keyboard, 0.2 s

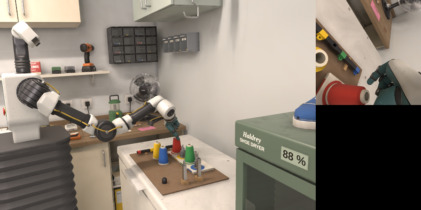R 78 439 1382, 44 89 12, -24 -1 97, 34, tips 15 13 124, 15 81 125, 7 43 73, -10 42 63, -22 40 57. Base. Camera 545, -1 19 98, 100 4 0

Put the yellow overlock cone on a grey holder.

> a32 r7 s11 z2 ring 0 0 1 little 0 0 1
